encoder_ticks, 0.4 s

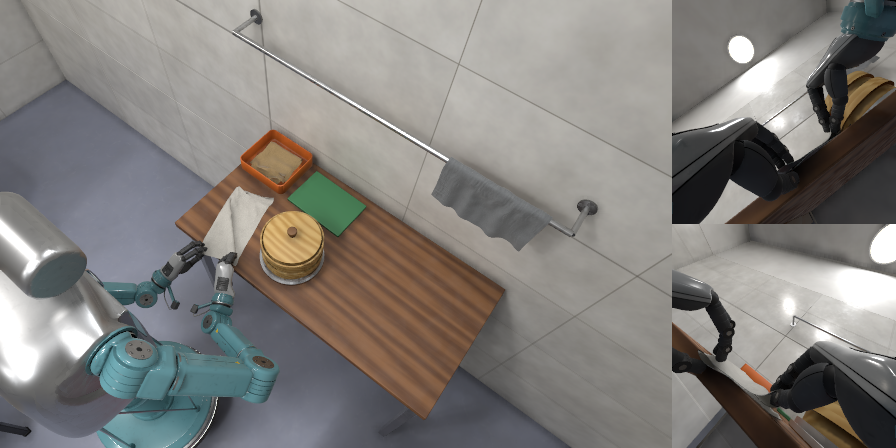R joints 51 41 -104 103 -79 -61 129, 470 -72 27, 75 42 -50, 44 25 86, 0, tips 15 40 125, 22 50 126, 5 49 126. L joints 0 7 -44 79 39 55 -40, 436 29 0, 95 -17 -25, -24 4 -97, 13, tips 15 -34 123, 21 -60 124, 4 -64 124. Torso joints 295. Base. Camera 120 -666 1372, 42 27 -87, 61 -79 6
2628,2519,865,3224,1154,1350,3512,0,15,40,125,22,50,126,5,49,126,2051,2126,1546,2951,2496,2675,1589,13,15,-34,123,21,-60,124,4,-64,124,295,0,0,2048

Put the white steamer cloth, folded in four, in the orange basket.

2628,2519,865,3224,1154,1350,3512,0,17,60,118,20,37,120,5,43,122,2051,2126,1546,2951,2496,2675,1589,12,15,-34,124,21,-58,125,4,-62,125,295,0,0,2048
